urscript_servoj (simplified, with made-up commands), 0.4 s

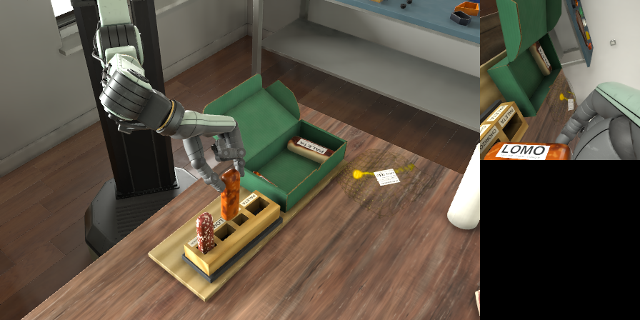R joints 0 53 59 50 -99 -119, 792 168 199, 48 30 -82, -52 85 1, 20, tips 20 29 148, 20 83 150, 8 53 76, -14 51 68. Torso joints 717. Base. Camera 1450 14 843, -72 19 -67, 26 97 0
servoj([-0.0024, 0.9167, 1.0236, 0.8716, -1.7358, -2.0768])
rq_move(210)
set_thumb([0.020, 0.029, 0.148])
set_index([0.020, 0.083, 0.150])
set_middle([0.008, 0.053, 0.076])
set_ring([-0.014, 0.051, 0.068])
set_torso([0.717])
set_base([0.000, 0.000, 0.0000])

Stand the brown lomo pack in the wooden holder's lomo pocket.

servoj([0.0231, 1.0020, 0.8449, 0.8530, -1.7018, -2.1638])
rq_move(244)
set_thumb([0.020, 0.036, 0.148])
set_index([0.021, 0.078, 0.148])
set_middle([0.008, 0.053, 0.077])
set_base([0.000, 0.000, -0.0002])
